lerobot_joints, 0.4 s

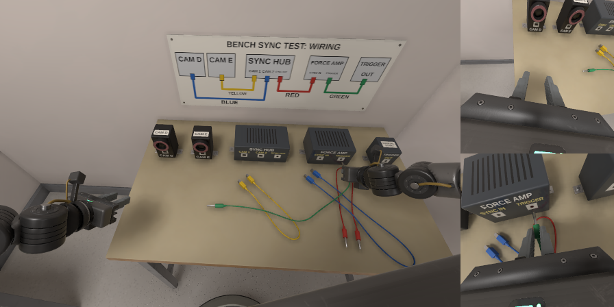R joints 55 73 -105 102 -2 -38 -73, 492 -527 52, 64 -17 -75, -26 -97 0, 12. L joints 44 60 -73 127 -28 -44 -94, 484 233 150, 61 -35 -71, -50 -86 0, 32. Torso joints 816. Base. Camera 125 -15 726, 62 -13 -78, -20 -98 0
{"right_j1.pos": 54.8, "right_j2.pos": 72.8, "right_j3.pos": -104.7, "right_j4.pos": 101.9, "right_j5.pos": -1.7, "right_j6.pos": -38.2, "right_j7.pos": -73.4, "right_grip.pos": 11, "left_j1.pos": 44.4, "left_j2.pos": 59.8, "left_j3.pos": -73.5, "left_j4.pos": 127.2, "left_j5.pos": -27.7, "left_j6.pos": -43.7, "left_j7.pos": -94.1, "left_grip.pos": 29, "t1.pos": 816.1, "forward.pos": 0.0, "left.pos": 0.0, "turn_left.pos": 0.0}

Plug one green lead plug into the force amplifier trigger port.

{"right_j1.pos": 55.0, "right_j2.pos": 72.3, "right_j3.pos": -104.4, "right_j4.pos": 101.0, "right_j5.pos": -2.2, "right_j6.pos": -37.7, "right_j7.pos": -73.2, "right_grip.pos": 0, "left_j1.pos": 44.4, "left_j2.pos": 59.8, "left_j3.pos": -73.5, "left_j4.pos": 127.1, "left_j5.pos": -27.7, "left_j6.pos": -43.7, "left_j7.pos": -94.2, "left_grip.pos": 29, "t1.pos": 816.1, "forward.pos": 0.0, "left.pos": 0.0, "turn_left.pos": 0.0}
